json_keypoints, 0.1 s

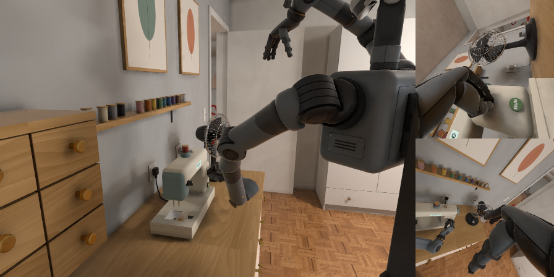R 438 -5 681, 0 0 -100, 100 0 0, 96, tips 17 -13 122, 29 106 124, 6 107 125, -18 107 121. L 684 142 151, 78 61 -17, -58 58 -57, 16, tips 17 -29 123, 25 -60 125, 6 -63 125, -13 -40 67. Camera -319 765 585, 84 -50 -22, -51 -86 -1
{"right": {"points": [437.9, -5.3, 801.3, 380.0, -5.1, 681.3, 496.0, -5.2, 681.3], "thumb": [16.8, -12.7, 121.9], "index": [29.1, 105.9, 123.5], "middle": [5.6, 107.0, 124.6], "ring": [-18.0, 106.8, 121.1]}, "left": {"points": [591.0, 69.2, 170.6, 673.8, 152.5, 140.2, 694.7, 131.4, 161.1], "thumb": [17.1, -28.9, 123.4], "index": [24.7, -60.5, 125.1], "middle": [5.6, -62.9, 125.1], "ring": [-13.1, -40.3, 66.8]}}

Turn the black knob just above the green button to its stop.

{"left": {"points": [591.0, 69.3, 170.5, 676.3, 150.0, 142.6, 692.2, 134.1, 158.4], "thumb": [17.1, -32.9, 123.4], "index": [23.7, -53.5, 124.1], "middle": [5.6, -56.9, 124.1], "ring": [-13.3, -40.3, 66.9]}}
